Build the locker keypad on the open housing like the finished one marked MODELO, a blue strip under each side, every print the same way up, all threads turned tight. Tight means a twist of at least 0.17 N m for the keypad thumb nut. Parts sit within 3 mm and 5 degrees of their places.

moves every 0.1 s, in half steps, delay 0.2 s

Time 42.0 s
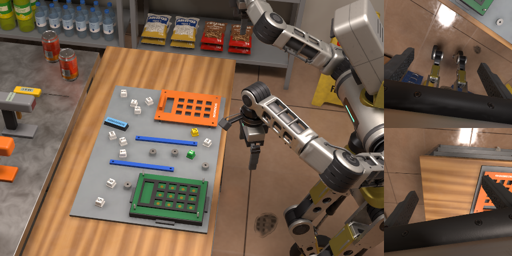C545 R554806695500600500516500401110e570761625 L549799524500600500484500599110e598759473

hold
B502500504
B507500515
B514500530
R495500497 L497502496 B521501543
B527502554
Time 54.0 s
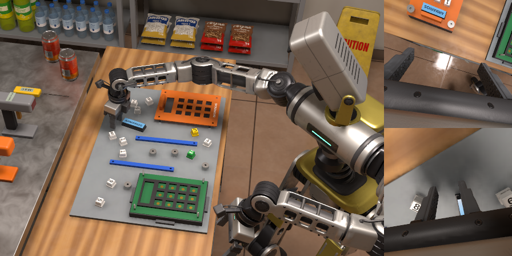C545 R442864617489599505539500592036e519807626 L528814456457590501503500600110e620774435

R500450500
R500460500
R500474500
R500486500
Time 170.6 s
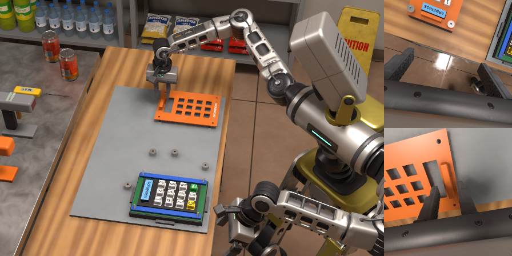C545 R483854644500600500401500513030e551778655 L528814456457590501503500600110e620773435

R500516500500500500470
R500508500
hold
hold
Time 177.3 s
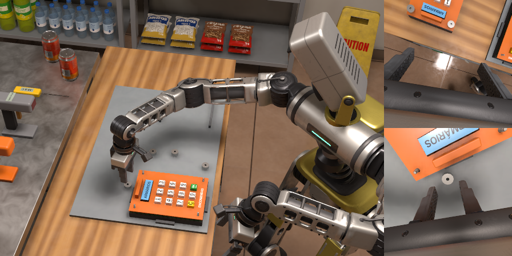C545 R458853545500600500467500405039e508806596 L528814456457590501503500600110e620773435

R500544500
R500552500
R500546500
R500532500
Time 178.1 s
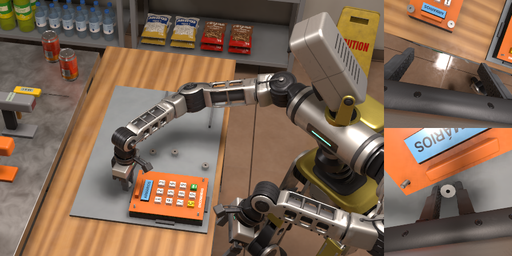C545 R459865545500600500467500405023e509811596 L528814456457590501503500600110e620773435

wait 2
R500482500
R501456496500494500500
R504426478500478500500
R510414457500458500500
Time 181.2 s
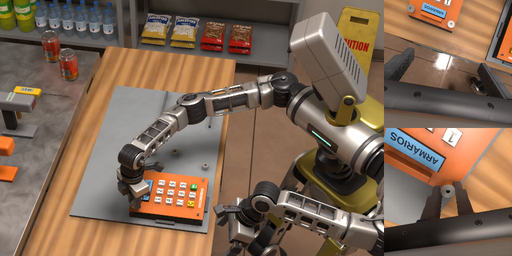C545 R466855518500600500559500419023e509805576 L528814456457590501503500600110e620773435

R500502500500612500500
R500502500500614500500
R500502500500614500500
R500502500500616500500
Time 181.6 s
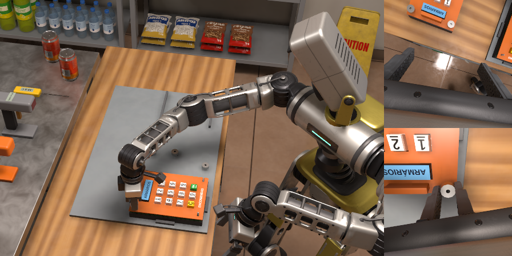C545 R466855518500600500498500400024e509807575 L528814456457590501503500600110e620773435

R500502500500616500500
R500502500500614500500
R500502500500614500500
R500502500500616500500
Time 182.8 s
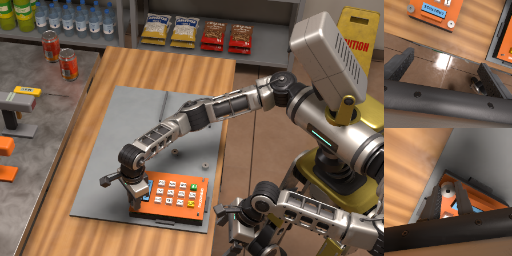C545 R466855518500600500453500588024e511812574 L528814456457590501503500600110e620773435

R500502500500616500500
R500502500500616500500
R500502500499614498500
R500502500499614498500
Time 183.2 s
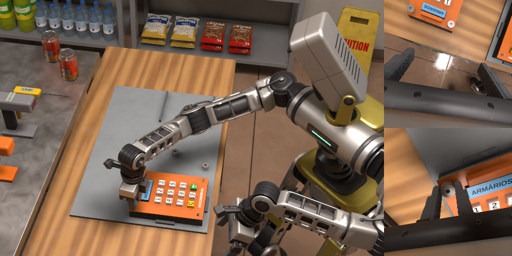C545 R466855518500600500538500593024e512814572 L528814456457590501503500600110e620773435

R500502500500616500500
R500502500500614500500e501504498
R500502500500602500500
R500502500500584500500
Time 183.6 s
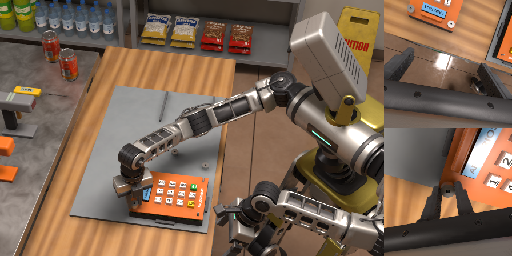C545 R466855518500600500595500530024e513816571 L528814456457590501503500600110e620773435

R500502500500548500500
R500502500500516500500
hold
hold
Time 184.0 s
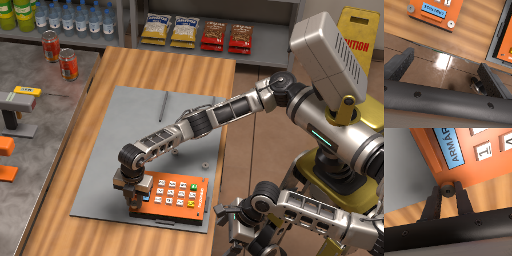C545 R466855518500600500596500471024e513817570 L528814456457590501503500600110e620773435

R500502500500488500510
R499502498500472500507
R499500498500438500500
R500498500500404500500
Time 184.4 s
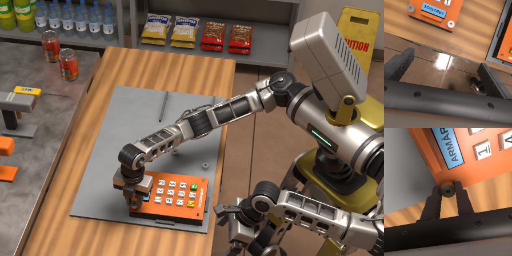C545 R466855518500600500596500472034e513817570 L528814456457590501503500600110e620773435

R500498500500388500500
R498498501500386500500
R498500501500386500500
R500502500500386500500
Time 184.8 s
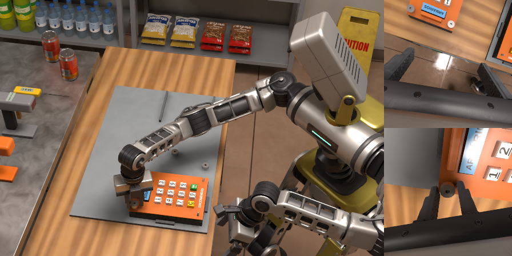C545 R466855518500600500593500535031e512815572 L528814456457590501503500600110e620773435

R500500500500386500500
R500498500500386500500
R500500500500386500500
R500500500500384500500
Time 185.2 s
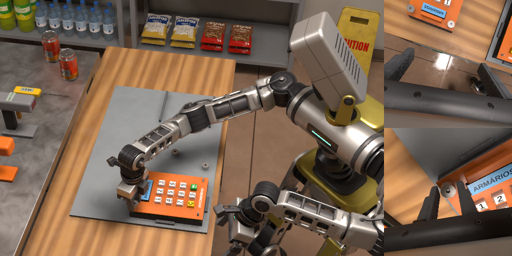C545 R466855518500600500533500594031e511812573 L528814456457590501503500600110e620773435

R500500500500384500500e499498502
R500500500500386500500
R500500500500386500500
R500498500500386500500
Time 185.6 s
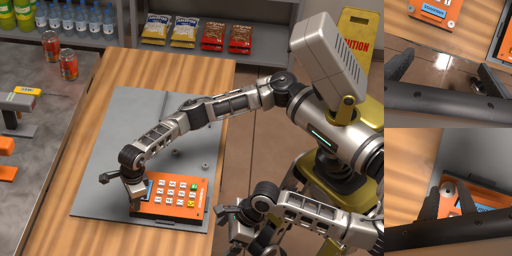C545 R466855518500600500448500586031e510811574 L528814456457590501502500600110e620773435

R500500500500386500500
R500500500499386498500
R500500500499386498500
R500500500500384500500
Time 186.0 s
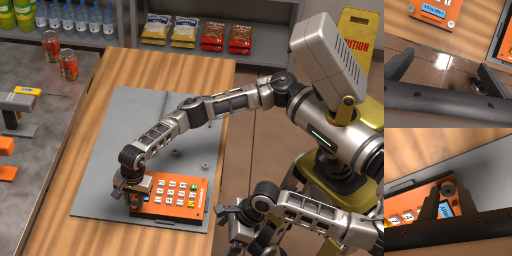C545 R466855518500600500401500516031e510809575 L528814456457590501503500600110e620773435

R500500500498384501500
R500500500500386500500
R500500500500386500500
R499500498500386500500
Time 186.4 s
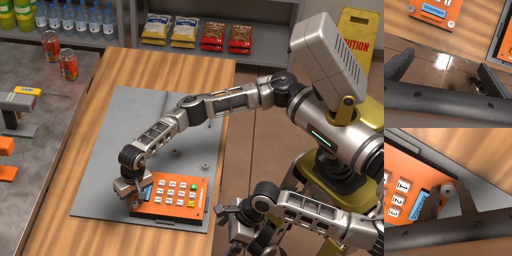C545 R466855518500600500425500434031e509807576 L528814456457590501503500600110e620773435

R500500500500386500500
R500500500500388500500
R501500502500398500500
R500500500500418500487
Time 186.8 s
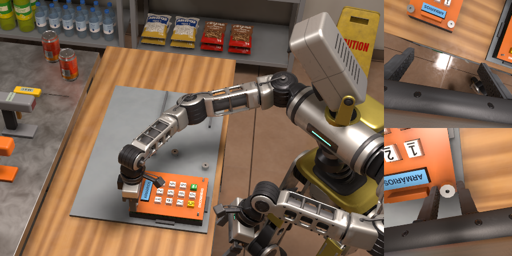C545 R466855518500600500502500400031e509805576 L528814456457590501503500600110e620773435

R500500500500462500500
R500500500500510500500e501508496
R500500500500560500500
R500500500500598500494
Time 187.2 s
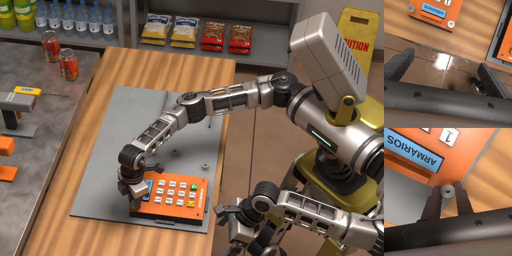C545 R466855518500600500554500416023e509805576 L528814456457590501503500600110e620773435

R500500500500614500500
R500500500500616500500
R500500500500616500500
R500500500500618500500
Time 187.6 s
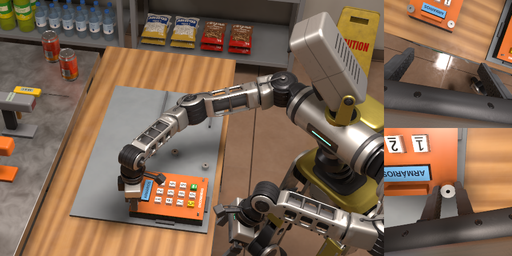C545 R466855518500600500495500400023e509806576 L528814456457590501503500600110e620773435

R500500500500618500500
R500500500500616500500
R500500500500616500500
R500500500500618500500e503510495
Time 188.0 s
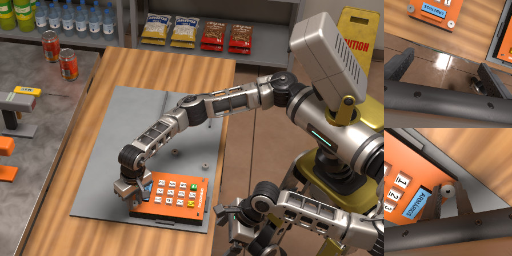C545 R466855518500600500419500441023e509807576 L528814456457590501503500600110e620773435

R500500500500618500500
R500500500500616500500
R500500500500616500500
R500500500500618500500
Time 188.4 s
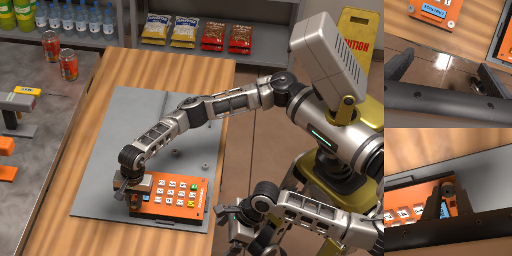C545 R466855518500600500403500526023e510809575 L528814456457590501503500600110e620773435

R500500500500618500500e505514494
R500500500500616500500
R500500500500616500500
R500500500500616500500
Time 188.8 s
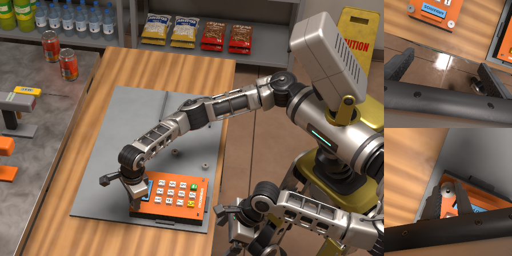C545 R466855518500600500459500591023e511811574 L528814456457590501503500600110e620773435

R500500500500616500500
R500500500500618500500
R500500500500618500500
R500500500500616500500
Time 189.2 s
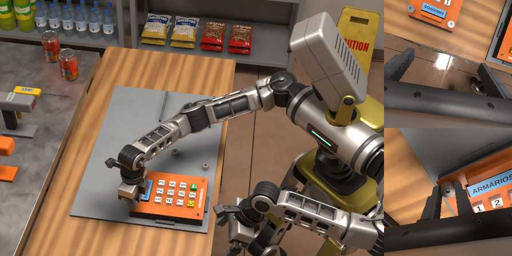C545 R466856518500600500545500589023e511813573 L528814456457590501503500600110e620773435

R500500500500616500500e507514489
R500500500500614500500
R500500500500604500500
R500500500500586500500
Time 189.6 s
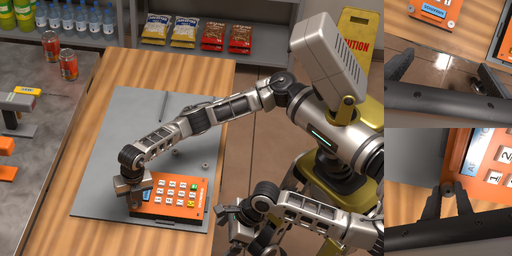C545 R466856518500600500598500521023e512815571 L528814456457590501503500600110e620773435

R500500500500550500500
hold
hold
hold
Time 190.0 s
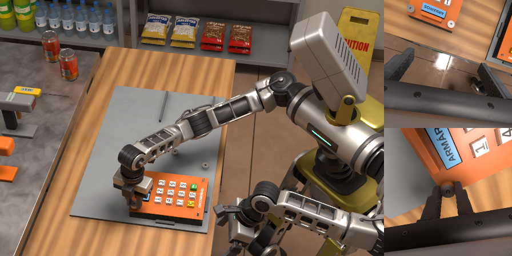C545 R466856518500600500592500461023e513817570 L528814456457590501503500600110e620773435

R500500500500490500510
R500500500500474500508
R500500500500438500500
R500500500500402500500
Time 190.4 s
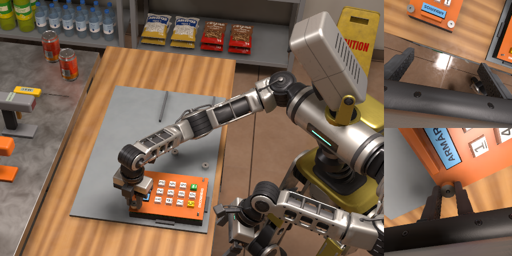C545 R466856518500600500593500463023e513817570 L528814456457590501503500600110e620773435

R500500500500386500500
R500500500500384500500
R500498500500384500500
R500500500500382500500
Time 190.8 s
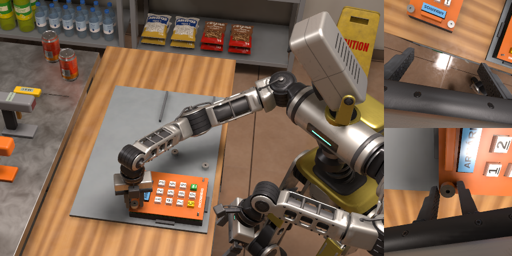C545 R466856518500600500597500526031e512815572 L528814456457590501503500600110e620773435

R499500498500382500500e499496502
R500500500500384500500
R500500500500384500500
R498500501500384500500
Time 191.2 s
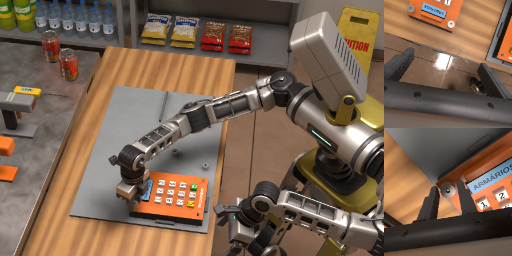C545 R466856518500600500540500592031e511813573 L528814456457590501502500600110e620773435

R500500500500384500500
R500500500500384500500
R500500500499384498500
R500500500499384498500
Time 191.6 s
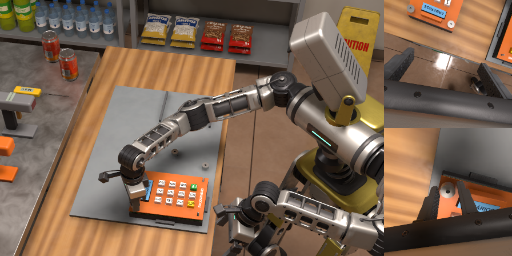C545 R466856518500600500454500589031e510811574 L528814456457590501503500600110e620773435

R500500500498382501500
R500500500498382501500
R500498500500384500500
R500498500500384500500
